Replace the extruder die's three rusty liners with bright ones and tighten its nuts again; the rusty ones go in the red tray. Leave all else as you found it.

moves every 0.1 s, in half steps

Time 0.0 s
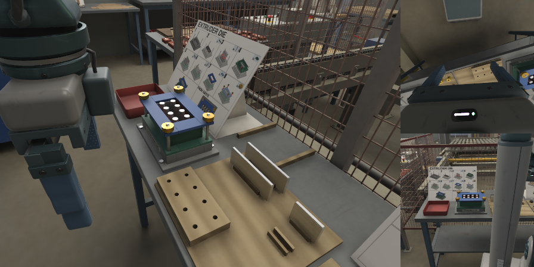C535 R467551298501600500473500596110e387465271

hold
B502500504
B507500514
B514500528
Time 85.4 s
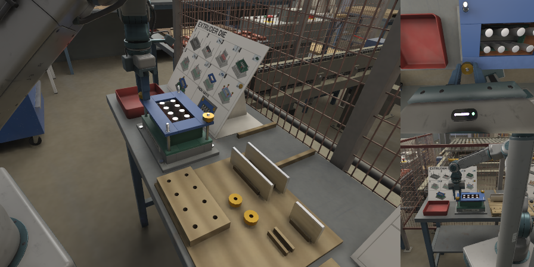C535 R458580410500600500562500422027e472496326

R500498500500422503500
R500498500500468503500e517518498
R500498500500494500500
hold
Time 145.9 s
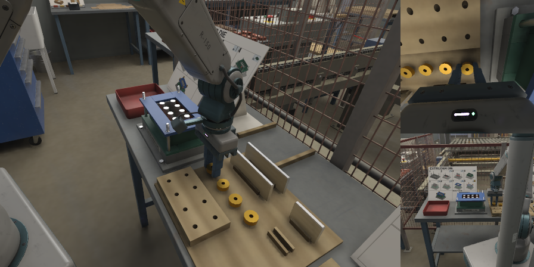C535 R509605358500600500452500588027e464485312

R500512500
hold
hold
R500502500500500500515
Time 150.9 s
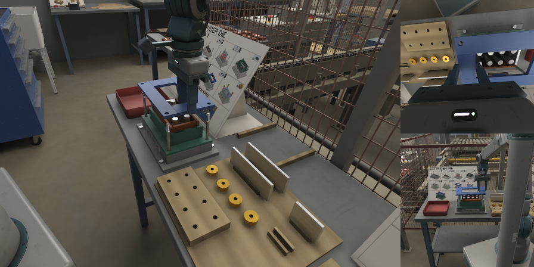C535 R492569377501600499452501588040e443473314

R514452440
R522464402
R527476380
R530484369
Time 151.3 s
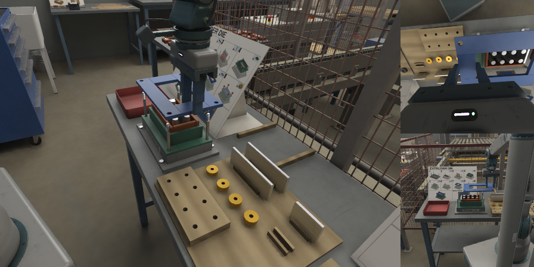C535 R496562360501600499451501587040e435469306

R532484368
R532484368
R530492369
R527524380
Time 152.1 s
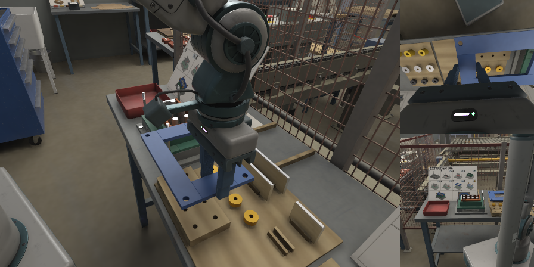C535 R507577317501600498452502588040e436469296

R502606490
R499578499
R500550503
R500522503
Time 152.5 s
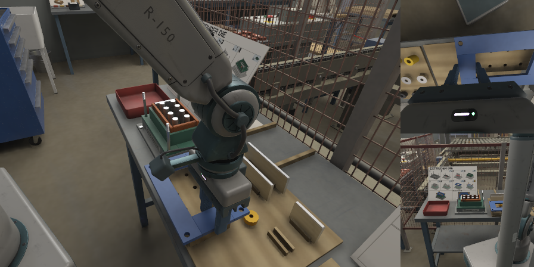C535 R507594315501600498452502588040e447473295

R499506501504500502500
hold
hold
hold
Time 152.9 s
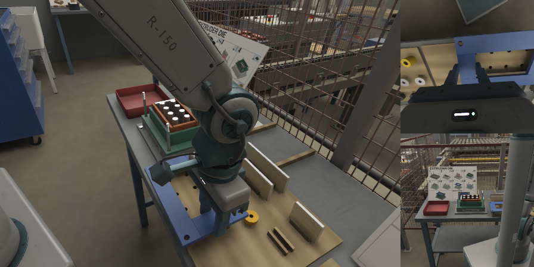C535 R507595315501600499452501588040e448474295

R500512503503500503500
R499526501
R500532500
R500524500
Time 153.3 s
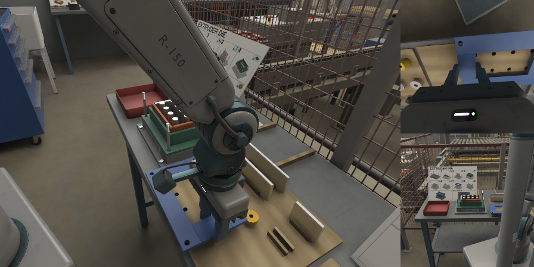C535 R507600315500600500452500588040e451476295

R499512501
R499504501
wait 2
R500498500
hold
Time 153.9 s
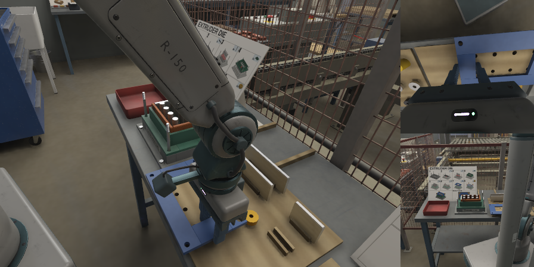C535 R507601315500600500452500588040e452476295

hold
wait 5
R500500500500500500515
R500500500500500500510
hold
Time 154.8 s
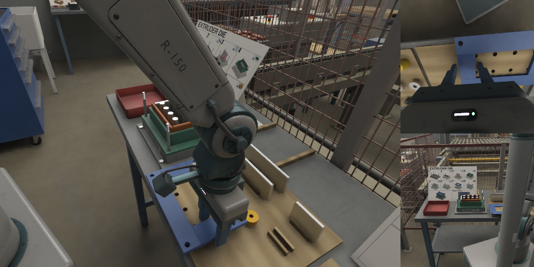C535 R507601315500600500452501588050e452476295

hold
R499496501
R499480501
R497460508501500501497
R491434528500500500507
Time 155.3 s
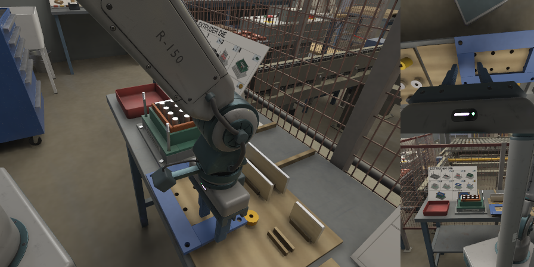C535 R507597316500600500452500588047e450475295

R486420555500500500492
R476424588
R472438610500500500493
R470450622
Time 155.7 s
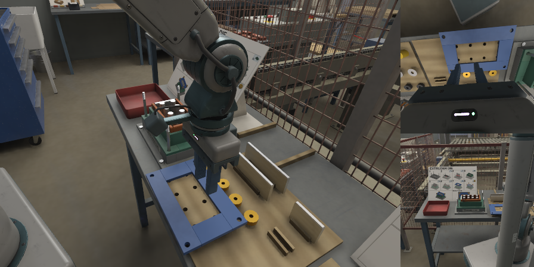C535 R503583331500600500452500588032e440470300

R468456624500500500492
R468458626
R470458625500500500493
R468462626
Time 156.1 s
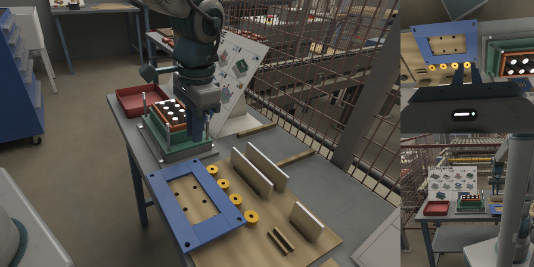C535 R496574356501600500452501588017e438470307

R470474622500500500495
R473506605e536520538
R481536582
R489548544
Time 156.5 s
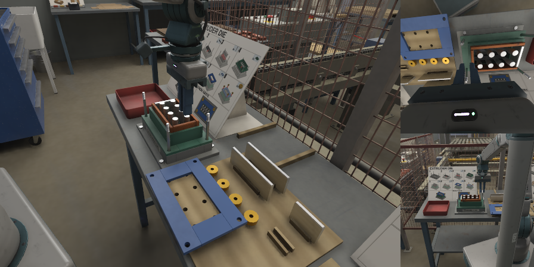C535 R491574378500600499452501588012e444474315

R495540518
R499522501
hold
hold
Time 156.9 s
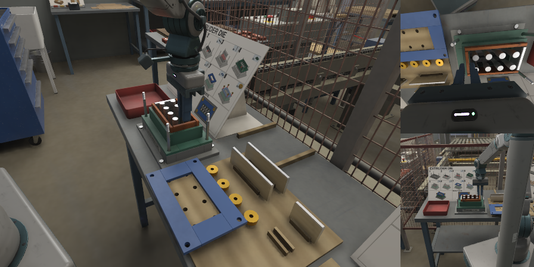C535 R490579380500600500452501588012e447476318

hold
R500500500
R500504500
R500510500501500501500
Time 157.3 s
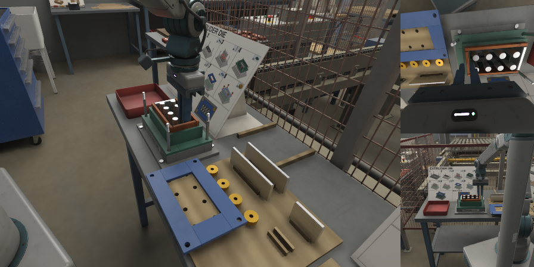C535 R490580380500600500452500588012e447476318

R501512499
R501512499
R500510500
R499510501
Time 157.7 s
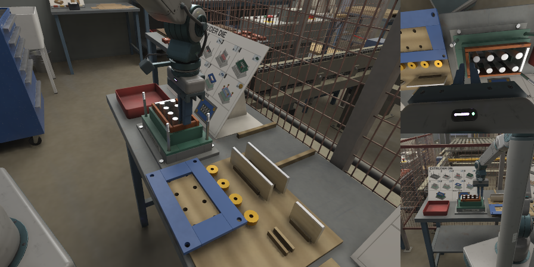C535 R491582380500600500452500588012e448477318

R499512501
R500512500
R500512500
R501512499
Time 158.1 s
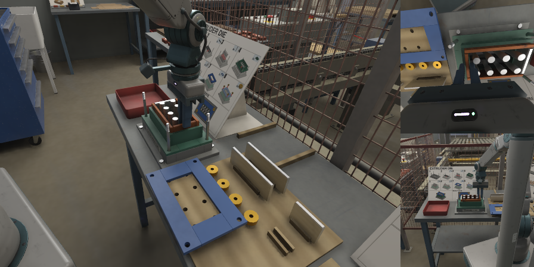C535 R490585380500600500452500588012e449477319

R500512500
R500508500
R500504500
hold
hold
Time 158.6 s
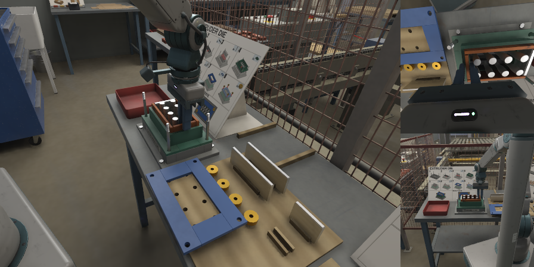C535 R490586380500600500452500588012e450478319

R500500500501500499488
hold
hold
hold
hold
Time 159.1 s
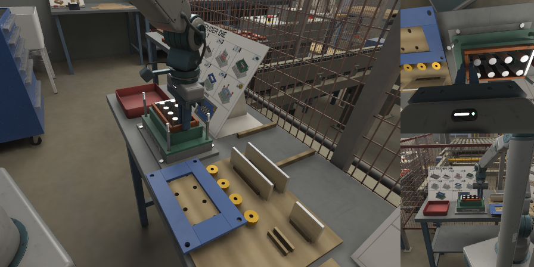C535 R490586380500600501452499588007e450478319

hold
R500480500
R500460500
R500440500
R500434500
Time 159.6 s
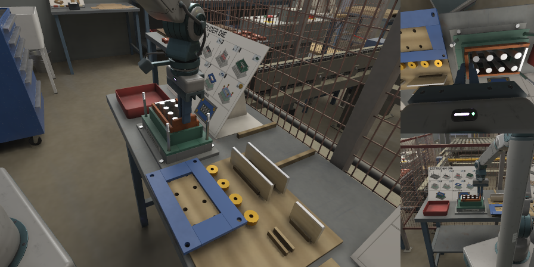C535 R490580380501600501452499588007e447476318

R500430500499502501500
R497430503499506501500
R482428519500524500500
R464430540500542500500
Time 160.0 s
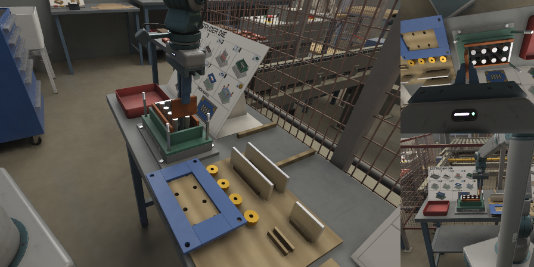C535 R490566381500600501458499591007e441473316

R439448566500554500500
R423474587500556500500
R414496598500554500500
R411504601500552500500e501516554
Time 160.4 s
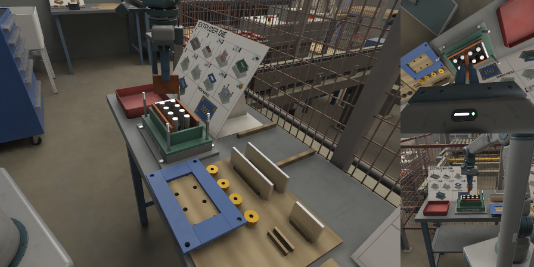C535 R475559397500600501494500600007e437473322

R410506599500552500500
R411506598500552500500
R410506599500552500500
R411506601500552500500
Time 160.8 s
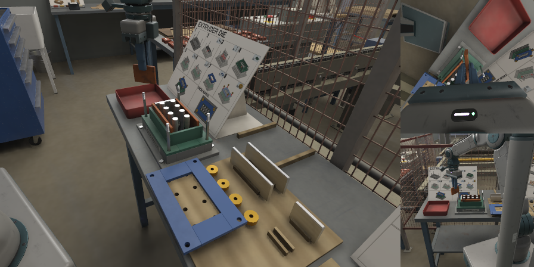C535 R457561417500600500529500596007e436477335

R412508599500554500500
R414516598503556500500
R421544586503560500500
R436572572501564499500e481546573
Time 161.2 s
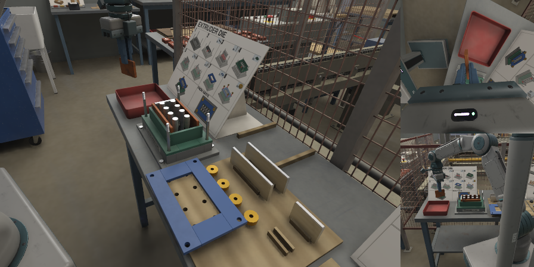C535 R440565436500600501563499577007e431484351

R458592548500560500500
R477592528500550500500
R493572510501534501500
R499548501503520500500
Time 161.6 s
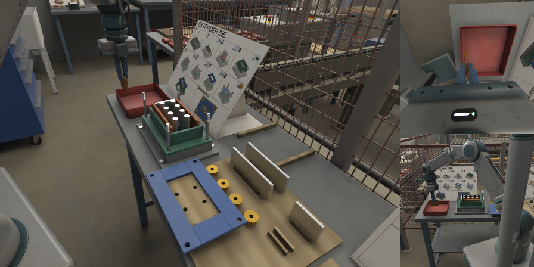C535 R434582444500600500586500551007e429492361

R501524499500510500500
hold
R501498499500500500500
hold
